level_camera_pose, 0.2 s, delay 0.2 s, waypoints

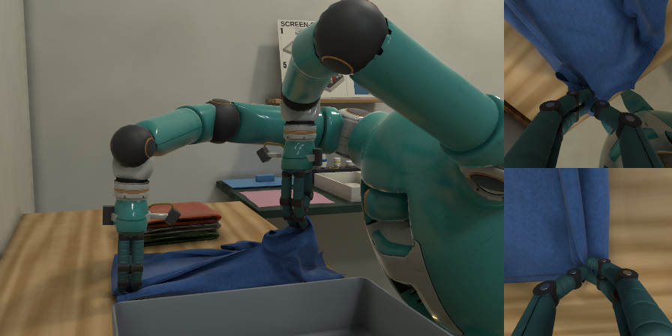R -211 330 920, -5 100 -2, 25 -1 -97, 0, tips 0 -6 144, 12 4 147, -12 2 147. L 87 241 1016, 0 100 0, 46 0 89, 0, tips 0 7 146, 12 -3 147, -12 -3 148. Base. Camera 357, 0 14 99, 100 0 0
R447583480495600498525499403000t500500500i500500500m500500500 L522560504500600500546500589000t500500500i500500500m500500500 B500500500

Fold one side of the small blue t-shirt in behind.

R447582480495600498525499403000t500530480i500476485m500473483 L521565510500600500564500577000t500482491i500514493m500516492
